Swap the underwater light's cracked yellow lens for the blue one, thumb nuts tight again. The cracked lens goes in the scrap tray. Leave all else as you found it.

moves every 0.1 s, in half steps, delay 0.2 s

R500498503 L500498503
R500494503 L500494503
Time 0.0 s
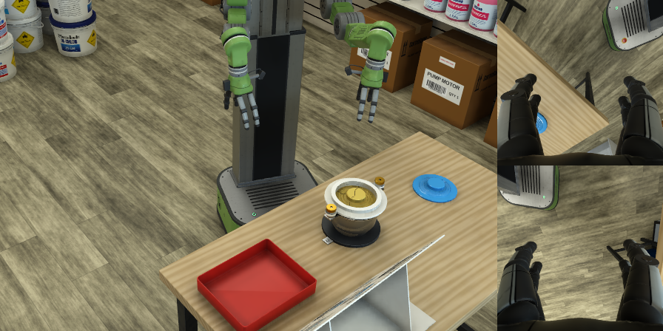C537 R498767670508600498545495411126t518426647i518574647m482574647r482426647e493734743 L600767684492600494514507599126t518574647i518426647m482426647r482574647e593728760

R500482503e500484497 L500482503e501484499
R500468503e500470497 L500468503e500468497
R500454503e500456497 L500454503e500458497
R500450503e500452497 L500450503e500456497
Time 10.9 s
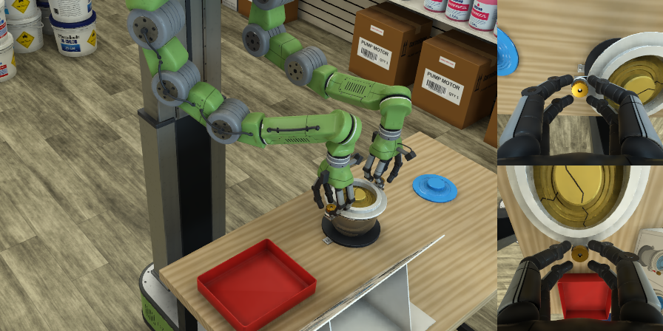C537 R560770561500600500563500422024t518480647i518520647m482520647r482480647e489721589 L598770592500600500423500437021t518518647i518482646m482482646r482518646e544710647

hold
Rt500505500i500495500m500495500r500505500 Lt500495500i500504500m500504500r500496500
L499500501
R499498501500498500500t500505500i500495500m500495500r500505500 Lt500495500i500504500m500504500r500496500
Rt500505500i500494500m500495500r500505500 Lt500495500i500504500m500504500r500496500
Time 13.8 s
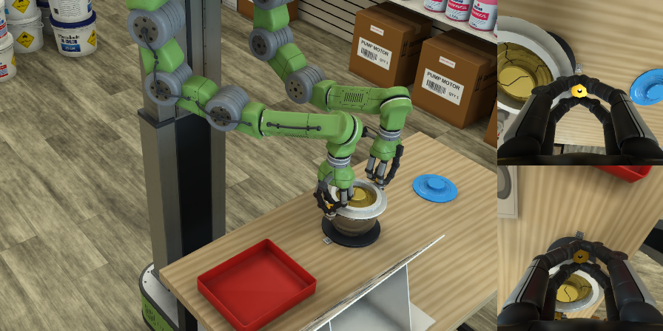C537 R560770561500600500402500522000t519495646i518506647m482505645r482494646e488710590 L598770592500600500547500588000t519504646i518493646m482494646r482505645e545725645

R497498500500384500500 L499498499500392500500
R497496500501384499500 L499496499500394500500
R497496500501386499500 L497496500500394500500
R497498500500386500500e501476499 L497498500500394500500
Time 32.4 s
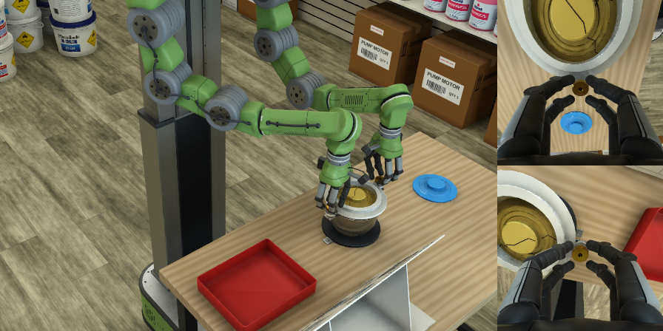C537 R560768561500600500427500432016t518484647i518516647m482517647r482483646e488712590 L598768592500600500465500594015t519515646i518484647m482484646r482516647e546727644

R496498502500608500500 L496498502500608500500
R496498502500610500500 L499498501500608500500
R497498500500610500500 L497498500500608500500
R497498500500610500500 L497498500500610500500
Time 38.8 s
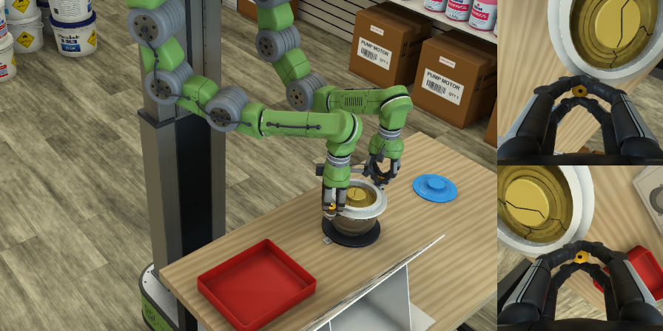C537 R560769561500600500511500401000t519499645i518506646m482505646r482494646e488711590 L598769592500600500404500530000t519504646i518497645m482496646r482502645e546730644

Ri500484492 L497498500500490500500t499491496i500512494m500513493r500487494
Lt499490495i500514493m500515492r500486493
Lt499492496i500512494m500513494r500488494
Rt499508495i500485492 Lt499491496m500513494
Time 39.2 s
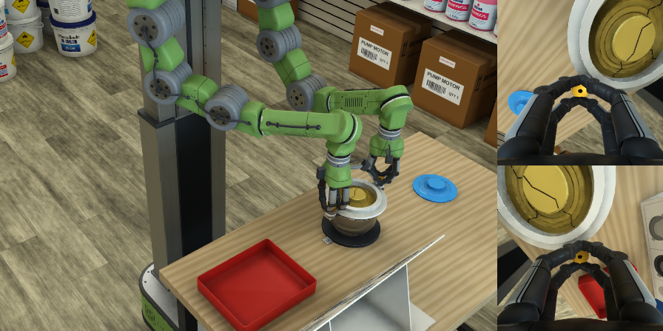C537 R560769561500600500527500404000t519499645i518506646m482505646r482494646e488711590 L598769592500600500401500514000t519504646i518497645m482496646r482502645e546730644

R497496500500504500500t499503497i500491495m500491495r500510495 L497496500500508500500t499496497i500507496m500508496r500493496
R497494500500512500500t499493500i500501499m500502499r500499499 L497494500500518500500t499505500i500496500m500497499r500505500
R497492500500524500500t499487502i500509501m500509501r500492501 L497492500499538499500t499511501i500489501m500489501r500512501
R496490502499534499500t499486502i500511502m500510501r500491501 L497490500499558499500t499512501i500487501m500487501r500513501
R497492503499550499500t500488502i500511502m500510501r500491501 L496492502500584500500t500510501i500488501m500487502r500512501
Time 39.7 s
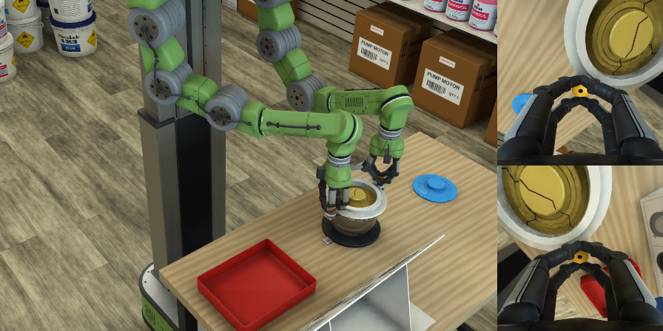C537 R560769561500600500517500401000t519493645i518507645m482508646r482492646e488711590 L598769592500600500404500530000t519508646i518493645m482494645r482507646e546730644

R497496503500564500500t500495500i500505500m500505500r500494499 L496496502500604500500t500504501i500495501m500495501r500507501
R497498500500568500500t500499500i500501500m500501500r500498500 L497498500500612500500t501500500i500499500m500499500r500501500
R497502500500568500500t500502500 L500500500500614500500t500498500i500501500
R497500500500568500500t500502500r500501500 L497500500500616500500r500498500
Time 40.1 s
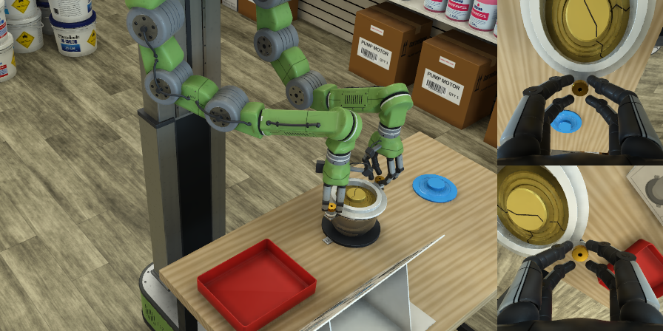C537 R560768561500600500473500404018t518483647i518516647m482516647r482483646e488712590 L598768592500600499449501586018t519517647i518483647m482483647r482518647e546728645

R497498500500568500500 L497498500501616499500m500501500
R496498502500568500500 L496498502501614499500
R496498502500568500500 L496498502500614500500
R497498500500570500500 L499498501500614500500
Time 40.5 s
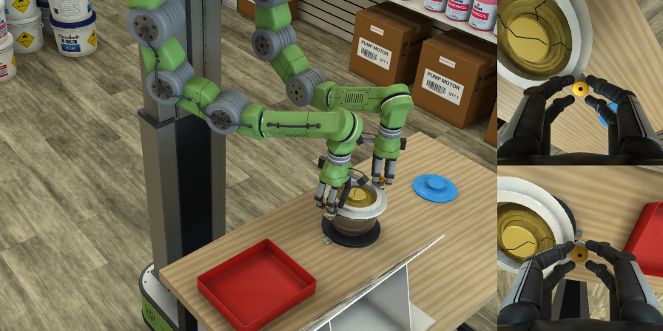C537 R560768561500600500428500430015t518484647i518516647m482516647r482484646e488714590 L598768592500600500534500594015t519515647i518484646m482484647r482516647e545725645

R499498501500570500500 L499498501500614500500
R499500501500568500500 L497498500500614500500
R499498501499568499500 L497498500499614499500
R497498500499568499500 L497498500500614500500
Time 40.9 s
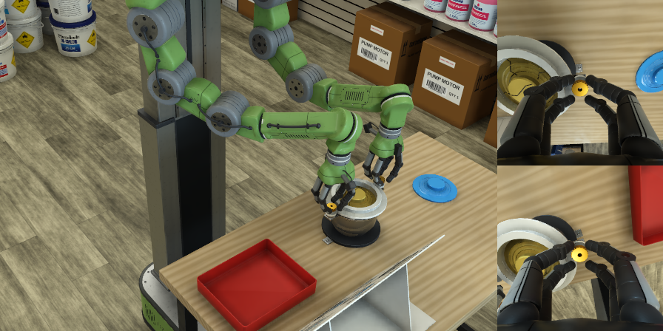C537 R560768561500600500403500476015t518484647i518516647m482516647r482484646e489716590 L598768592499600500594501534015t518515647i518484646m482484647r482516647e545722645

R496500502500568500500 L497496500500614500500
R497498500500568500500 L496498502499614499500
R497498500500568500500 L497498503499614499500
R497498500500570500500 L499498501501614499500
